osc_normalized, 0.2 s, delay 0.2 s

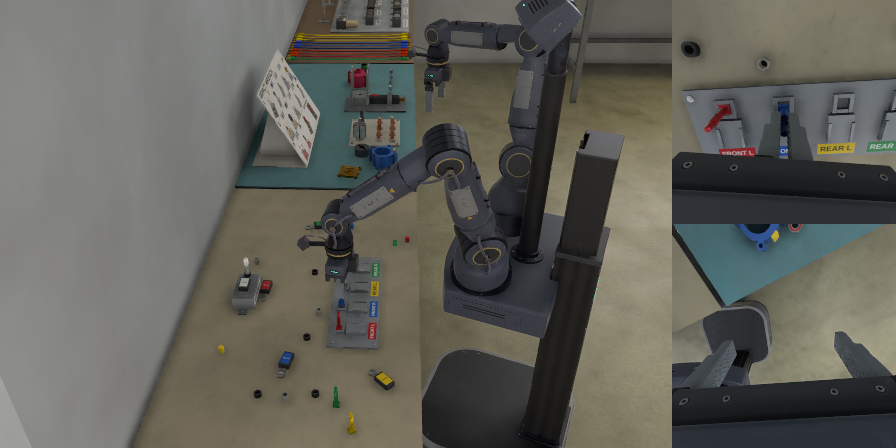R 377 -388 246, 0 0 -100, 0 -100 0, 110. L 354 389 63, 0 -1 -100, 21 -98 1, 7. Base. Camera -231 1576 1177, 37 -74 -57, -90 -43 -3

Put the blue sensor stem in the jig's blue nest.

[0.000, 0.000, 0.000, 0.000, 0.000, 0.000, -1.00, 0.000, 0.000, 0.000, 0.000, 0.001, -0.007, 0.88, 0.000, 0.000, 0.000]
